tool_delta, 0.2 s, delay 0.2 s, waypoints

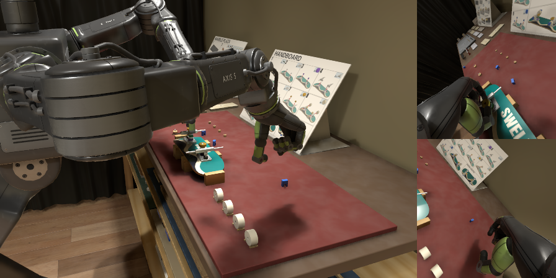R 129 294 637, -1 100 0, 77 0 64, 22, tips 17 21 107, 17 72 108, 7 43 74, -10 40 66, -22 39 60. L -58 345 947, 0 100 0, 23 0 -97, 6, tips 18 -32 106, 19 -61 109, 6 -45 63, -10 -43 56, -22 -42 51. Base. Camera 425, 0 36 93, 100 1 0

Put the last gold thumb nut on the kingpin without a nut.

R500500500500500500499t500500500i500500500m500500499r500500499l500500500 L500500501500500500494t500497498i500507497m500501500r500500500l501501501 B500500500
